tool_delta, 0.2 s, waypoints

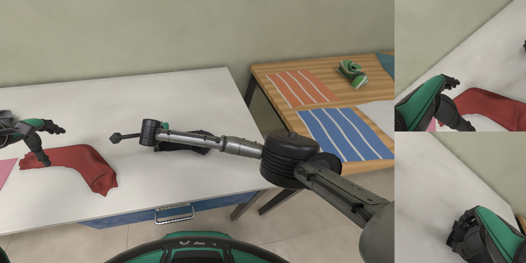R -159 543 366, 0 100 0, -18 0 98, 38, tips 15 21 124, 21 73 125, 4 75 125, -13 72 122, -28 90 109. L -438 421 272, 1 100 0, 18 0 -98, 96, tips 15 12 123, 21 -106 124, 4 -106 125, -12 -107 122, -28 -105 102. Base. Head 0 49. Camera 1359, 0 79 61, 100 0 0

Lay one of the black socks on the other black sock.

R500499502501500500494t500503500i500496500m500496500r500495500l500501500 L500500500t500500501i500500500m500500500r500500500
